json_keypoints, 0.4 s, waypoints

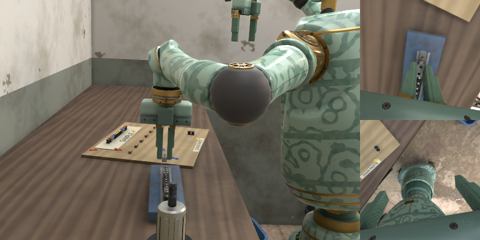R 394 -118 1172, 0 0 -100, 0 -100 0, 110. L 300 406 918, 1 -1 -100, -82 -58 0, 11. Camera -229 1091 1205, 57 -79 -23, -81 -59 5
{"right": {"points": [394.1, -117.9, 1291.7, 393.8, -52.8, 1171.7, 393.9, -182.8, 1171.7]}, "left": {"points": [299.0, 406.6, 1038.2, 287.5, 396.9, 918.1, 312.9, 415.0, 918.3]}}

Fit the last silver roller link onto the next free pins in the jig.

{"right": {"points": [394.5, -118.0, 1291.5, 394.3, -52.9, 1171.5, 394.3, -182.9, 1171.5]}, "left": {"points": [282.3, 422.7, 1031.0, 270.9, 413.8, 911.0, 293.0, 431.2, 910.9]}}
